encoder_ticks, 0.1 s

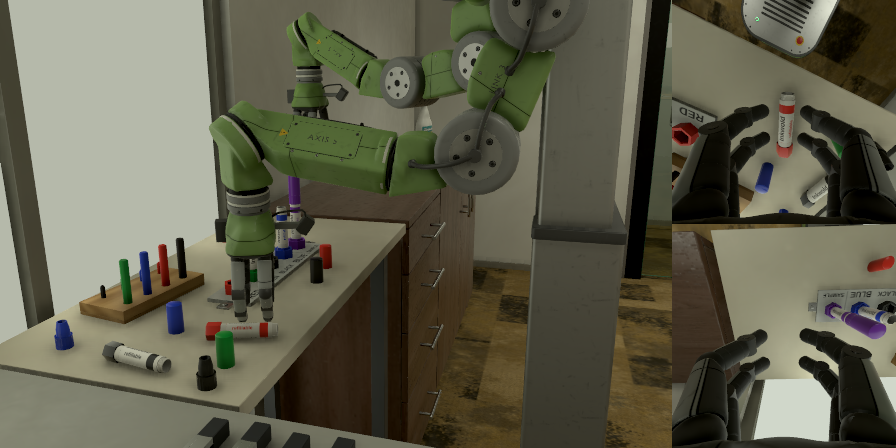R joints 26 -20 87 49 113 156 -3, 442 -371 206, 0 0 -100, 0 100 0, 35, tips 18 -26 147, 18 26 146, -18 26 146, -18 -26 146. L joints 2 -55 63 91 46 -119 -28, 319 182 54, 4 -10 -99, -38 92 -10, 34, tips 18 25 147, 18 -25 147, -18 -25 147, -18 25 147. Torso joints 784. Base. Camera -81 947 398, 32 -91 -25, -94 -33 -2
2340,1815,3034,2611,3335,3822,2019,35,18,-26,147,18,26,146,-18,26,146,-18,-26,146,2073,1420,2767,3082,2573,692,1727,34,18,25,147,18,-25,147,-18,-25,147,-18,25,147,784,0,0,2048

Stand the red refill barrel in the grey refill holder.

2340,1816,3025,2618,3340,3817,2024,36,18,-26,147,18,26,147,-18,26,147,-18,-26,147,2074,1430,2752,3056,2550,732,1694,34,18,24,147,18,-25,147,-18,-24,147,-18,25,147,787,0,0,2048
